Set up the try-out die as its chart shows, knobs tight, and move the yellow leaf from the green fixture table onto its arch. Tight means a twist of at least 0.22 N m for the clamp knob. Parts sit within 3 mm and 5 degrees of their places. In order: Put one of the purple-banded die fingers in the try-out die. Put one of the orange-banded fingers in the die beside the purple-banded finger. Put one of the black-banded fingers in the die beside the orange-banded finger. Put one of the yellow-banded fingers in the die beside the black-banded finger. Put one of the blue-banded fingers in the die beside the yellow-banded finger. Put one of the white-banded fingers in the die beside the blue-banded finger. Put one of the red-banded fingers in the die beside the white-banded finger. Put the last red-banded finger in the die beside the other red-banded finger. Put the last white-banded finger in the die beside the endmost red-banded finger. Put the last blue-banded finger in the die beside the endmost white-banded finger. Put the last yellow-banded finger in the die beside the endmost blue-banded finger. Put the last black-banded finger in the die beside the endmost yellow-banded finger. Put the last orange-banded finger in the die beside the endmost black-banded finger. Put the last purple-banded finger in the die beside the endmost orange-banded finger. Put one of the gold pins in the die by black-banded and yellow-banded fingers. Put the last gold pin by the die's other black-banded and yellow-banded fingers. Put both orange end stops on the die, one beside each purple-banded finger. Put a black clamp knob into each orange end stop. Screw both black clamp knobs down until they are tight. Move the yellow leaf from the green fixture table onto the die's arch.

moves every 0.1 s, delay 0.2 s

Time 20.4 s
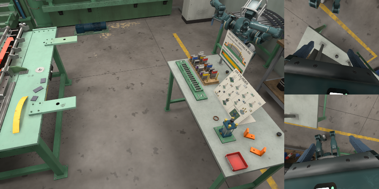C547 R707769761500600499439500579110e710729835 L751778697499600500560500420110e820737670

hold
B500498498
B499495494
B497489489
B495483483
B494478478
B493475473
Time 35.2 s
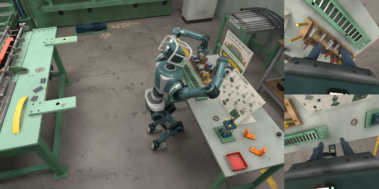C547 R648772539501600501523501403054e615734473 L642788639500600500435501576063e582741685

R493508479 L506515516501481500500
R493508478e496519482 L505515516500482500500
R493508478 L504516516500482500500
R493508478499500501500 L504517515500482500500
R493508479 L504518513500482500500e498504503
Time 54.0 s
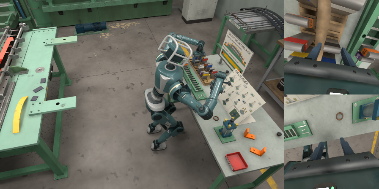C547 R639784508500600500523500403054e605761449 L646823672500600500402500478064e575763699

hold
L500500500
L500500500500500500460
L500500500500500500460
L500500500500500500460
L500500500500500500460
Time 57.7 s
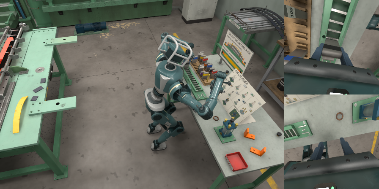C547 R639784509500600500523500403054e605761449 L614818655501600500402501478050e557767704

L500510500
L499508500
hold
L500500499
hold
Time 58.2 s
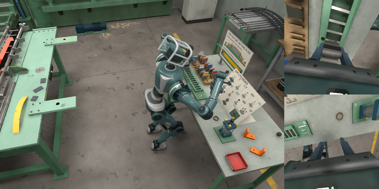C547 R639784508500600500523500403054e605761449 L614824655501600500402501478050e557768704

hold
L500498500
hold
hold
hold
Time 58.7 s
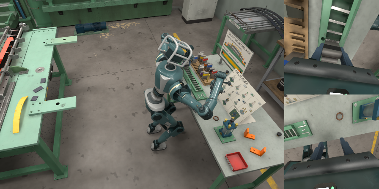C547 R639784508500600500523500403054e605761449 L614824655501600500402501478050e557768704

L500500500500500500511
hold
hold
hold
L500498500
L500492500
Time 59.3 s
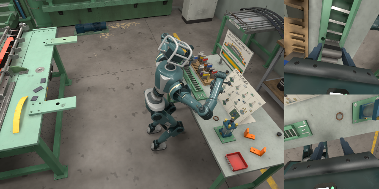C547 R638784508500600500523500403054e605761449 L614824655501600500402501478061e557768704

L500482500
L500469500
L502464501500500500503
L507469504
L515478510
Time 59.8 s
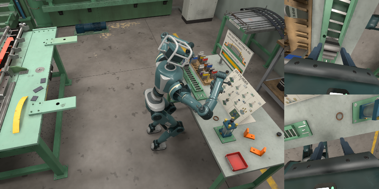C547 R638784508500600500523500403054e605761449 L614814655501600500402501478061e557766704

L525487517e510490496
L534494524e514490495
L540501529
L543506531
L545508531
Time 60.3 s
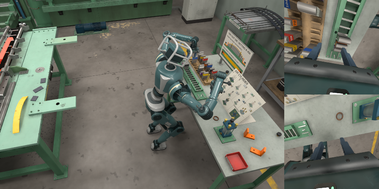C547 R638784508500600500523500403054e605761449 L627805664501600500402501478064e561761702

L545508531501500500500
L545509531e529497489
L544509531e531498487
L542508530e533500485
L537507526
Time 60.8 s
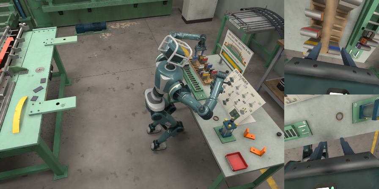C547 R639784508500600500523500403054e605761449 L651809680500600500402500478064e576760698

L527505518
L516503511
L507502505
hold
hold
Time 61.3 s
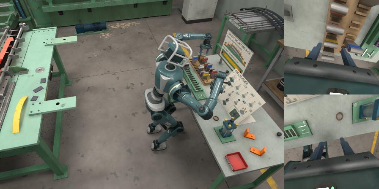C547 R638784508500600500523500403054e605761449 L666811690500600500402500478064e590761691

hold
L500506500
L500514500
L500522500
L500525500
L500522500
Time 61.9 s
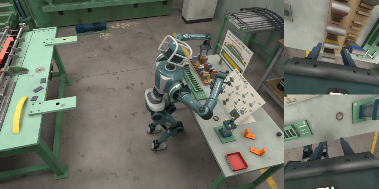C547 R638784508500600500523500403054e605761449 L666814690500600500402500478064e590762691

L500516500
L500509500
L500503500
hold
L500500500500500500460
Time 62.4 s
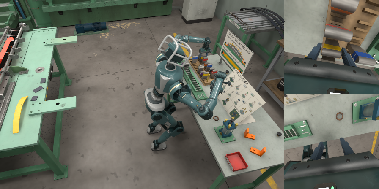C547 R639784508500600500523500403054e605761449 L666824690500600500402501478064e590766692

L500500500500500500460
L500500500500500500460
L500500500500500500460
L500500500500500500490
L500500500500500500490
